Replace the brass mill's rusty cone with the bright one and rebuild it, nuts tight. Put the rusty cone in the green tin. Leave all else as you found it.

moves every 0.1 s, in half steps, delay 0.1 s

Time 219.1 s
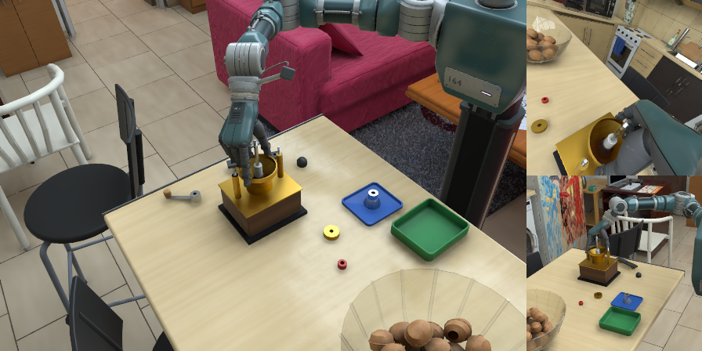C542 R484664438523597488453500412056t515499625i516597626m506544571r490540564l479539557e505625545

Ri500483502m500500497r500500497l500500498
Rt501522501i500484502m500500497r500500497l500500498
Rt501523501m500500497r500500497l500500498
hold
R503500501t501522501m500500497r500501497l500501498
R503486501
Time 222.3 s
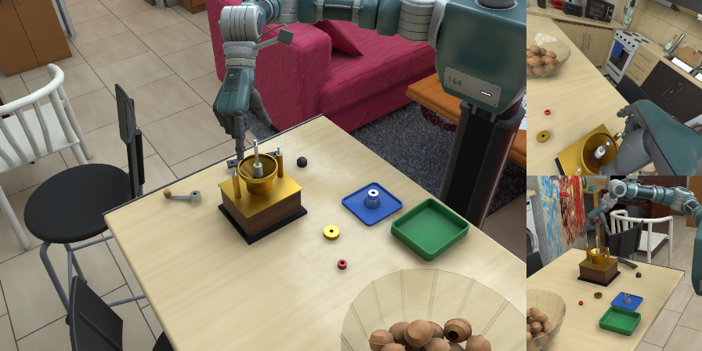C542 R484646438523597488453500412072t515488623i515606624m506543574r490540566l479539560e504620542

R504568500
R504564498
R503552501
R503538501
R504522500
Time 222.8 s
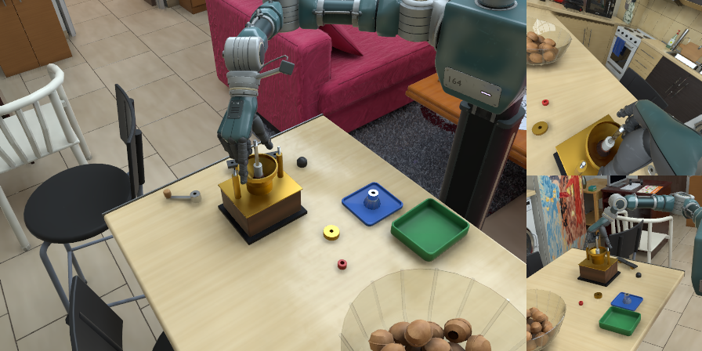C542 R484661438523597488453500412072t515488623i515606624m506543574r490540566l479539560e505625545

R504512498
hold
hold
Rt500505501i500497501
Rt500510502i500492502
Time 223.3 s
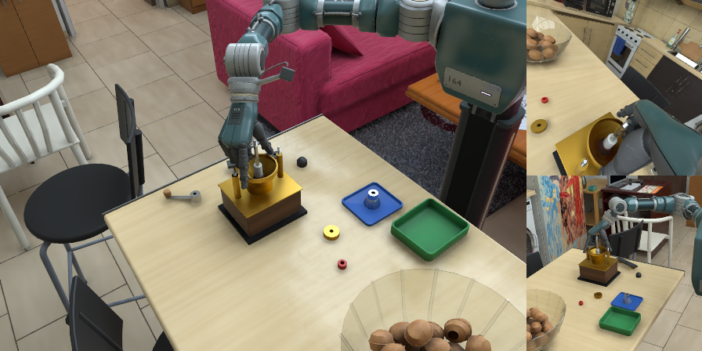C542 R484664438523597488453500412072t515488623i515606624m506543574r490540566l479539560e505626545

Rt500514501i500489501
Ri500493501
Rt500497500i500496500
Rt500502501i500493501r500500499l500500499
Rt500509502i501484502m500500497r500500497l500500497
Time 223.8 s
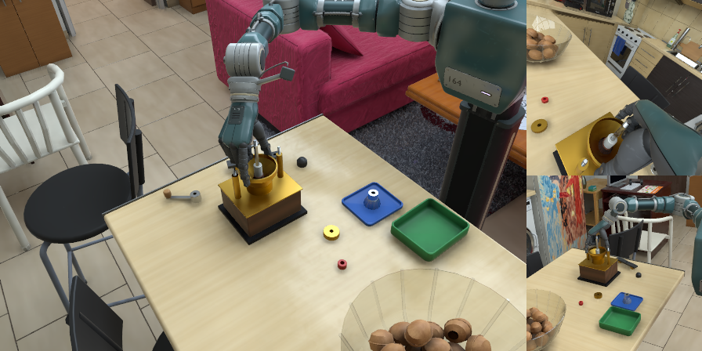C542 R484664438523597488453500412059t515496625i515596625m506543574r490540566l479539560e505626545

Rt500520503i501480502l501500497
Rm500500497r500500497
Rt501520502i501481500m500500497r500500497l501501497
Rm500500497
Rm500500497r500500497l500500498
Rm500500497r500501497l500500498
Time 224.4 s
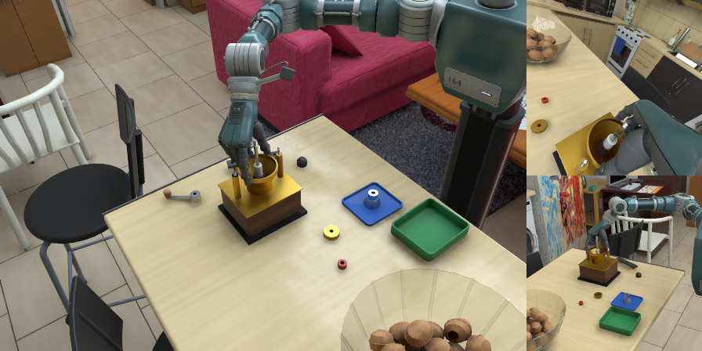C542 R484664438523597488453500412056t515497625i515593626m506543569r490540561l479540555e505626545

R504496500
R504484500m500500497r500501498l500501498e499492498
R504468498e498486496
R502446499t502518502m500501498r500501498e497480497
R502428499
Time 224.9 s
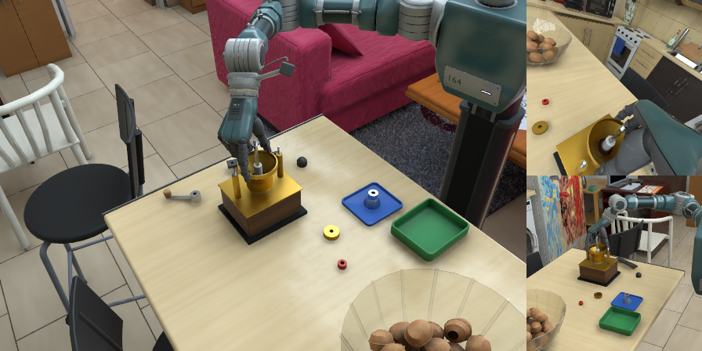C542 R484660438523597488453500412056t515497626i515593626m506544565r490541558l479541552e505625545

R503420501m500501498l500501499
R504420500r499501499
R504426500
R504426498
R504424498
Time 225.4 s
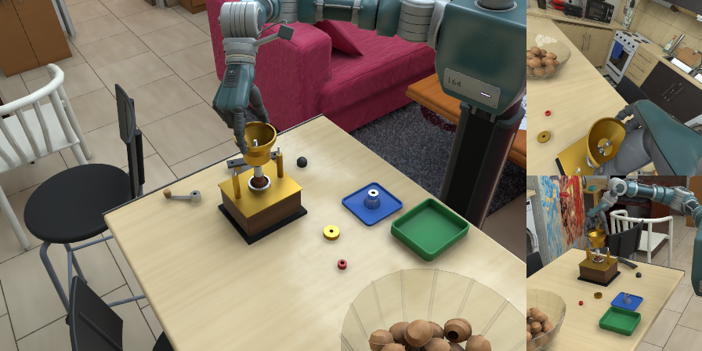C542 R484641439523597488453500412057t516497626i515593626m506545562r490542556l478542551e504619542

R504426498
R509438490e496476482
R514458478500502500500e496476476
R526488460500510500500
R536516444500516500500
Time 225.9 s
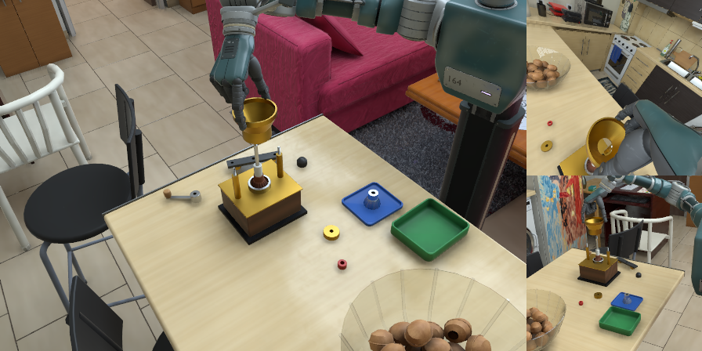C542 R486626435523597488452500413057t516497626i515593626m506545562r490542556l478542551e503613537

R544542432500522500500
R545562429501528502500
R544576432501530502500t499518502r500501500
R542582437498530501500
R538586443498530501500e494518448
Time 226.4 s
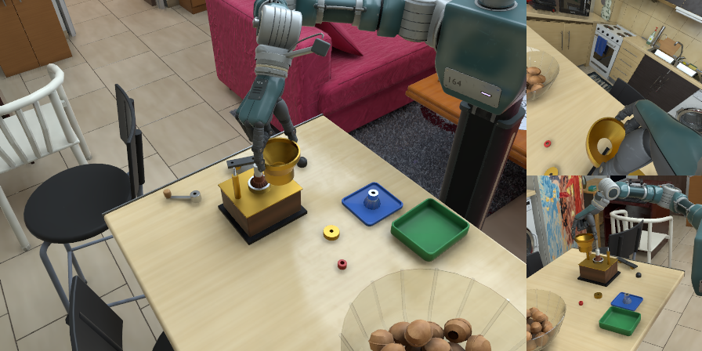C542 R496641418519597483433500426057t515497626i515593626m506545562r490543556l478542551e501614526

R534590450500530500500e496522443
R531594456500530500500e498530442
R528598464500530500500e499540448
R523592472498528501500
R516584482499522503500
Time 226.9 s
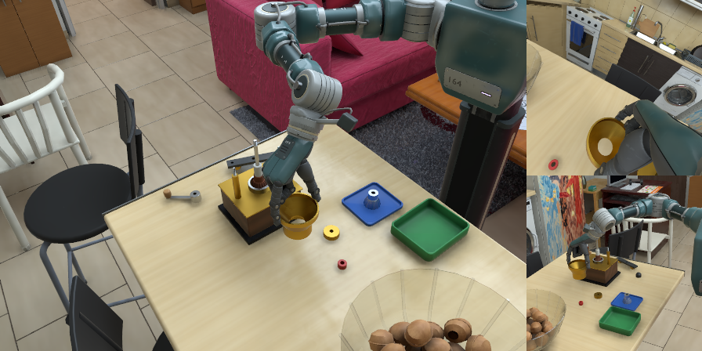C542 R503666405514597478416501446057t515497625i515593626m506545562r490543556l478542551e500621512

R511568491501514502500
R505550496
R504536498500502500500e501516497
R503528501t502518502e501510497
R502514499e500504500
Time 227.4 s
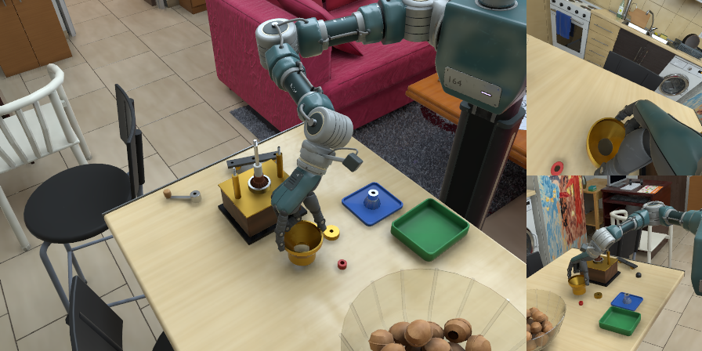C542 R505682403512597477411500454057t515497625i515593626m506545562r490543556l478542551e500630506

R503510501t501514502i500486501
Rt499505501i500495501
Rt499499500i500501500
hold
Rt499498499i500501500
Rt500498499i500501500
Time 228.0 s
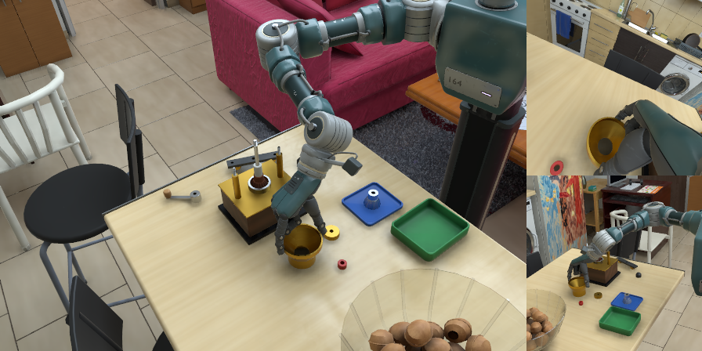C542 R505684403512597477411500454060t515495625i515595626m506545562r490543556l478542551e501630506

Rt500496499i500507499m500500502r500499501l500499501
Rt500495499i500509498m500499506r500500503
Rt500496499m500498507r500498506l501498505
Rt500497499i500504499m500499507r500499503l501499504
Rm500500506r500497504l501498504
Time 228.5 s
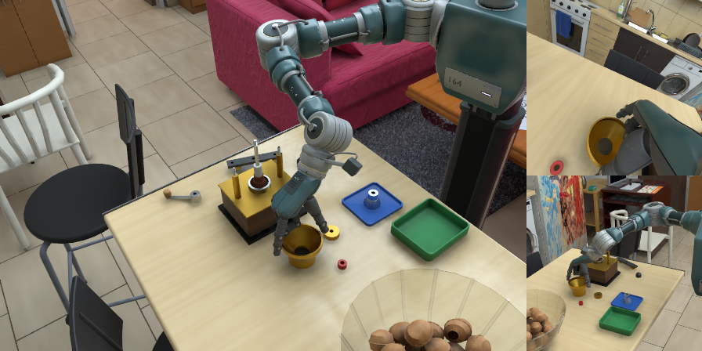C542 R505684403512597477411500454069t515490624i515604624m506543568r490542559l478540553e501631506

Rr500499505l501499503
hold
Rm500500501r500500502
Rr500500501l500500501
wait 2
Rl500501501
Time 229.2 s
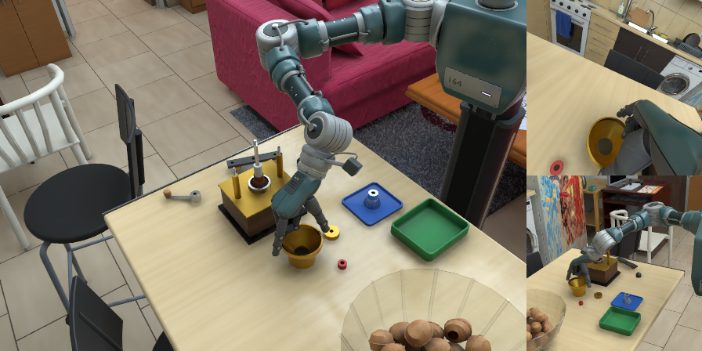C542 R505684403512597477411500454072t515488623i515606624m506543574r490540566l479539559e501631506

hold
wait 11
R504484498
R502468499t500507502i500493502
R502444504t500513502i500487502
R498426510t500515501i500484501
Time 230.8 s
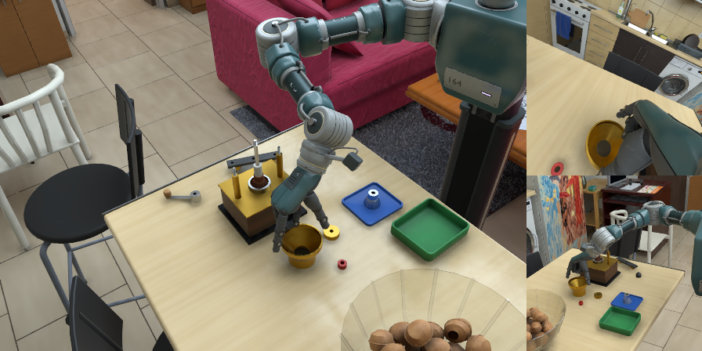C542 R505680403512597477411500454066t515492624i515602625m506543574r490540566l479539560e500629506

R489408520500498500500t500511500i500488500e495456524
R482404534500496500500t500508499i500490499
R475404546501494502500t500510500i500488500
R472412554503494501500t500512500i500488500
R467420563502494499500t500511500i500488500e504466564
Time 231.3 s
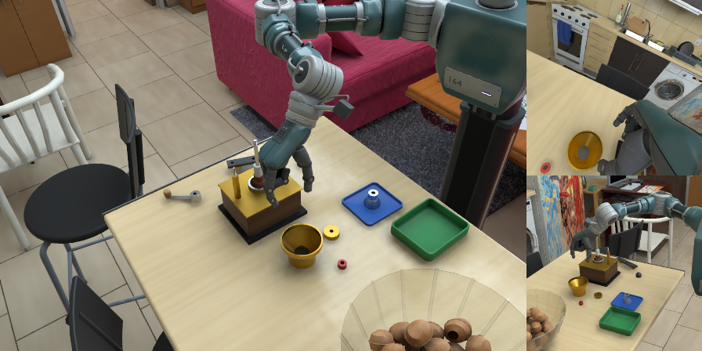C542 R500656412512597478413499451036t515510625i515580625m506543574r490540566l479539560e500619515

R463428569t500509500i500495500e508470571
R459436575500496500500t500509500i500495500
R459448575503496501500t500500499
R463464569503496501500t501506498i501489498m500500498r500500498l500500499
R469482558t500503500i500498500m500500501r501500500l501500500
